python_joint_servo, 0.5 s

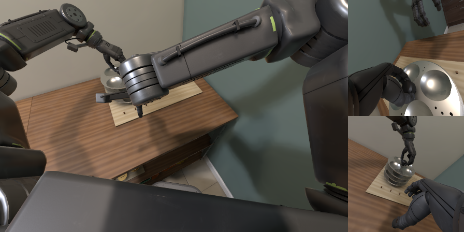R joints 115 2 -98 117 70 -70 108, 360 154 183, -6 17 -98, 95 32 0, 64, tips 12 1 105, 18 77 105, 3 77 105, -11 78 102, -23 77 91. L joints 102 54 -106 67 135 -77 -77, 560 311 155, 0 0 -100, -9 100 0, 24, tips 13 -21 104, 20 -58 105, 5 -57 105, -9 -34 48, -18 -34 43. Torso joints 664. Base. Camera 123 11 501, 55 7 -83, 13 -99 0
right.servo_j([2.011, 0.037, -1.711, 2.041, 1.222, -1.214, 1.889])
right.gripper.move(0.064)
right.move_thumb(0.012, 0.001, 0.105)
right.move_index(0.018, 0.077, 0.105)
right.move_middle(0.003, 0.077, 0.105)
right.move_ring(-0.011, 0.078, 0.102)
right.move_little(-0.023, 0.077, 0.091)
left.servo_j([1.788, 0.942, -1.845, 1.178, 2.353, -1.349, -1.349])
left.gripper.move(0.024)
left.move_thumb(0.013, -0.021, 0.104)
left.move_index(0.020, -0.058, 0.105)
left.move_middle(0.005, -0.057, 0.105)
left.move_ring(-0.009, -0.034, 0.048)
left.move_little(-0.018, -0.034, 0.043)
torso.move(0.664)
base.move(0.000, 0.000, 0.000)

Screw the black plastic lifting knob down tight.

right.servo_j([2.012, 0.037, -1.710, 2.042, 1.223, -1.215, 1.890])
right.gripper.move(0.065)
right.move_middle(0.003, 0.078, 0.105)
right.move_ring(-0.010, 0.078, 0.102)
right.move_little(-0.023, 0.079, 0.090)
left.servo_j([1.812, 0.992, -1.856, 1.266, 2.315, -1.254, -1.198])
left.gripper.move(0.027)
left.move_thumb(0.013, -0.020, 0.104)
left.move_index(0.020, -0.059, 0.105)
left.move_middle(0.005, -0.058, 0.105)
left.move_ring(-0.009, -0.035, 0.048)
left.move_little(-0.017, -0.034, 0.043)
